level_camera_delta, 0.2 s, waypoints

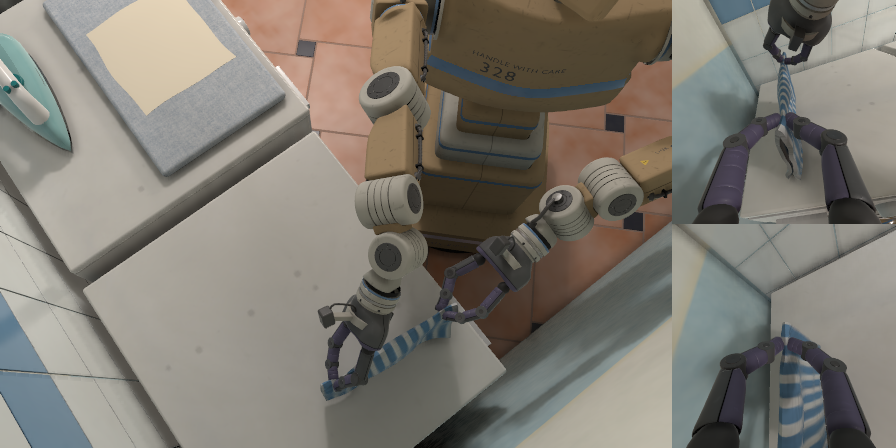R -13 966 25, -37 59 -72, -45 56 69, 0, tips 0 -7 145, 0 10 146. L 161 970 136, -76 29 -58, -52 25 81, 0, tips 0 8 146, 0 -9 147. Camera 1993, -2 96 27, 100 2 0

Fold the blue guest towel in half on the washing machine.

R502496495498500500500t500525485i500465477 L502497495499500500499t500473484i500539474
